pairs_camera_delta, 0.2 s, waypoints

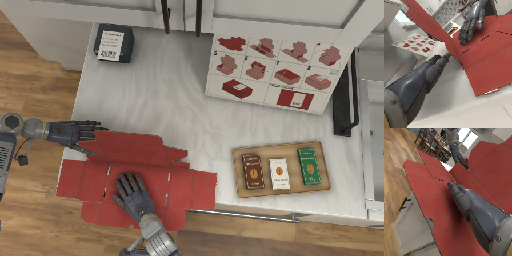R -191 248 1082, -16 6 99, -53 -85 -4, 25, tips 55 104 75, 27 139 101, 4 149 107, -17 140 103, -40 122 85. L -371 55 1114, 32 28 91, -95 10 30, 32, tips 62 -101 75, 27 -143 96, 4 -153 102, -18 -145 98, -40 -123 85. Base. Camera 1990, 1 -30 -95

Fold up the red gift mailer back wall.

R: position x=+1 y=-4 z=-17 rotation rx=-1.6 ry=+0.6 rz=-0.7 grip=-3 thumb thumb_x=+1 thumb_y=+0 thumb_z=+0 index index_x=+0 index_y=+0 index_z=+0 middle middle_x=-1 middle_y=-4 middle_z=+2 ring ring_x=+0 ring_y=+0 ring_z=+0 little little_x=+0 little_y=+0 little_z=+0 | L: position x=-50 y=+9 z=-4 rotation rx=-0.1 ry=-0.5 rz=-0.6 grip=-1 thumb thumb_x=-4 thumb_y=-2 thumb_z=+0 index index_x=+0 index_y=-1 index_z=+1 ring ring_x=+0 ring_y=+0 ring_z=+0 little little_x=+0 little_y=+0 little_z=+0 | base forward=+0 left=+0 turn_left=+0.0
